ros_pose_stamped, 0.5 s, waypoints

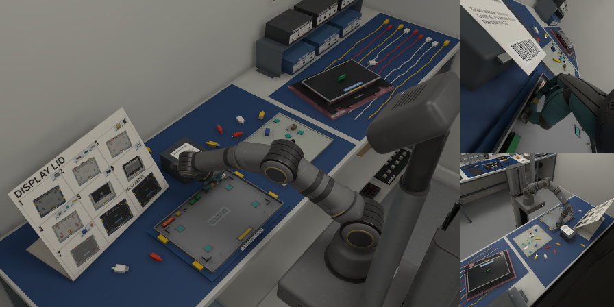R 547 28 15, 0 -1 -100, -1 -100 1, 4, tips 15 27 91, 16 49 91, 6 38 52. Base. Camera -202 814 1169, 48 -55 -68, -76 -65 0
pose: {position: {x: 0.5475, y: 0.0282, z: 0.0150}, orientation: {x: 1.000, y: -0.003, z: 0.000, w: 0.003}}
gripper: {position: 0.0044}
thumb: {thumb_x: 0.0155, thumb_y: 0.0267, thumb_z: 0.0905}
index: {index_x: 0.0155, index_y: 0.0494, index_z: 0.0911}
middle: {middle_x: 0.0057, middle_y: 0.0381, middle_z: 0.0524}
base: {forward: 0.0000, left: 0.0000, turn_left: 0.000}

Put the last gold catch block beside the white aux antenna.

pose: {position: {x: 0.5475, y: 0.0284, z: 0.0132}, orientation: {x: 1.000, y: -0.003, z: 0.000, w: 0.002}}
gripper: {position: 0.0090}
thumb: {thumb_x: 0.0154, thumb_y: 0.0241, thumb_z: 0.0906}
index: {index_x: 0.0154, index_y: 0.0527, index_z: 0.0910}
middle: {middle_x: 0.0057, middle_y: 0.0381, middle_z: 0.0523}
base: {forward: 0.0000, left: -0.0002, turn_left: 0.000}
